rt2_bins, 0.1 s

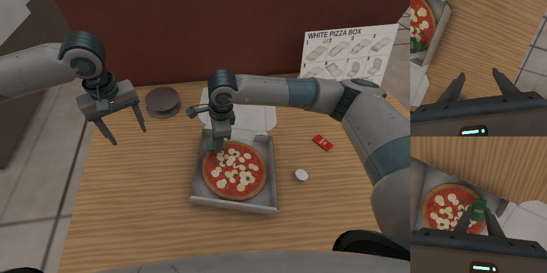R 492 -86 58, 0 0 -100, 100 3 0, 39. L 491 196 162, -1 0 -100, -44 90 0, 83. Base. Head -6 54. Camera 128 -6 629, 57 -6 -82, -10 -100 0

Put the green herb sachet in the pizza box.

0 128 128 120 128 128 128 182 128 128 128 128 128 128 89 128 128 128 128 128
